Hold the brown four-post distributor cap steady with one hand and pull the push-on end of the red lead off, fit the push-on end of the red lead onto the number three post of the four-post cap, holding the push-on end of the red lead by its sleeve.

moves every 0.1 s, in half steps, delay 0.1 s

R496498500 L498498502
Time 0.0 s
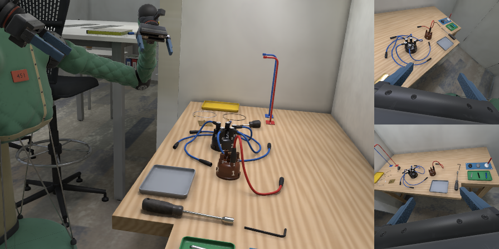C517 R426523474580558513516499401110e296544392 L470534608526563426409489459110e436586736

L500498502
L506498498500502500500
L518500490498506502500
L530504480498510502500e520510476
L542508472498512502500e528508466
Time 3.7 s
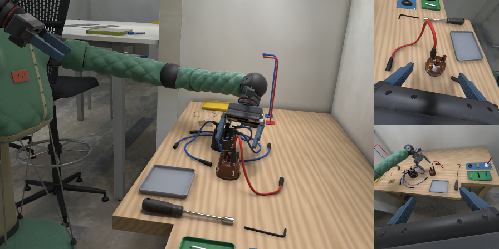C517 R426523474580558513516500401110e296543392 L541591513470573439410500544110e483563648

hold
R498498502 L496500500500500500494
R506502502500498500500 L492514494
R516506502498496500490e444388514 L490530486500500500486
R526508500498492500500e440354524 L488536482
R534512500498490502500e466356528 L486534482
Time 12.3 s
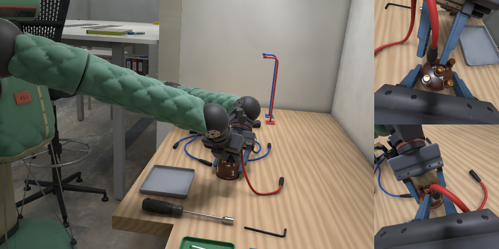C517 R539598499538572559584500446023e404513431 L536608503470573438410500544072e483582642

R498498502
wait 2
R498494502
R498492502
R498484502
R498478502
R498470502
R498464502
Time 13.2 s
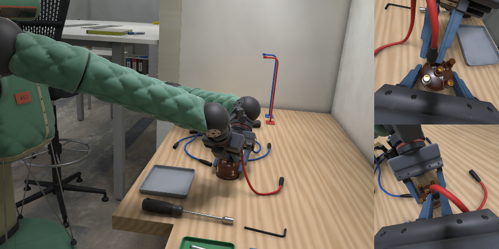C517 R539597499537572558584500446017e404512431 L536608503470572438410501545072e483583642

R496466502
R496482502
R500494500
R500496500
hold
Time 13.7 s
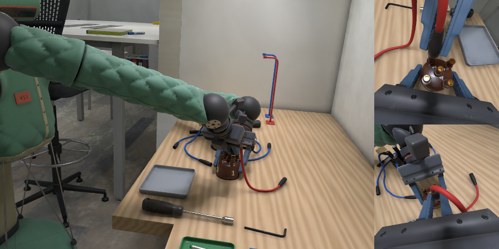C517 R539591499538572559584500446017e402510431 L536608503470573438410500544072e483582642

hold
hold
hold
R500498502
hold
R500498502
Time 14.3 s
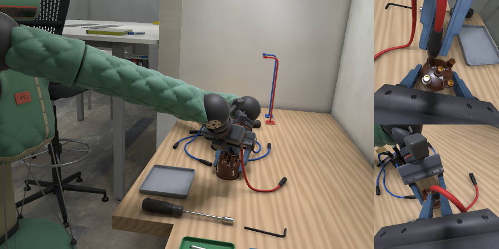C517 R539591499537572559584500446017e402510431 L536608503470573438410500544072e483582642

hold
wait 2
R488496508498496500500
R478494514498490500500
R472496516500488500500
R468500518500486500500
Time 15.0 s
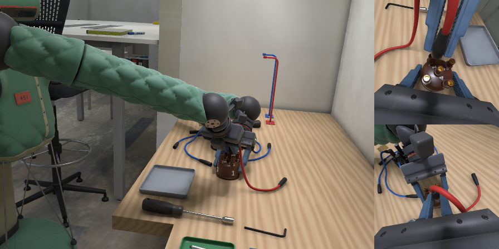C517 R537591500536572560586499449017e402510431 L536608503470573438410500544072e483582642

R472500516500488500500
R480498514500492500500
R488498508
R496498504500498500500
hold
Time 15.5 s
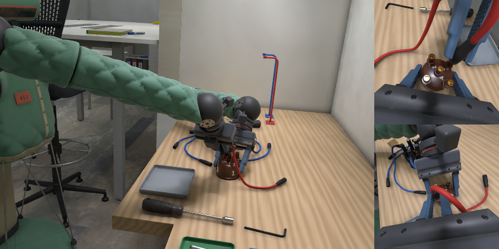C517 R531592503530572563590500457017e400511429 L536608503470573438410500544072e483582642

hold
hold
R498500502
R496504502
R498506502
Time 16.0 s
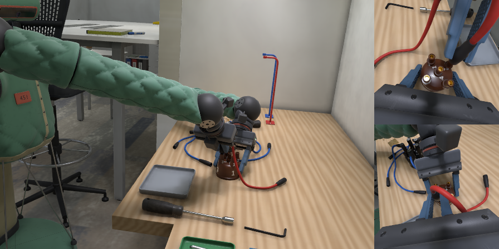C517 R531592503530572563590500457017e400511429 L536608503470573438410500544072e483582642

R498506502
R498508502
R498508502
R498512502
R498516502
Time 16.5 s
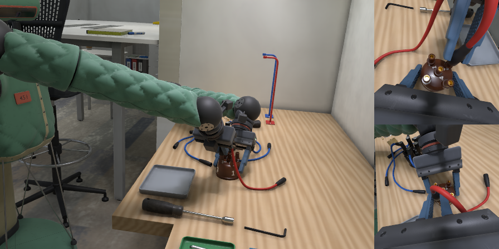C517 R531594503531571563590499457017e400512428 L536608503470573438410500544072e483582642

R498520502
R498516502
R498514502
R498518502
R498520502
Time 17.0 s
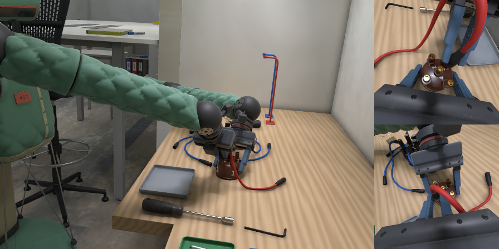C517 R531596503531571563590499457017e401514428 L536608503470573438410500544072e483583642

R498524502
R498528502
R498522502
hold
R498518502
R498514502
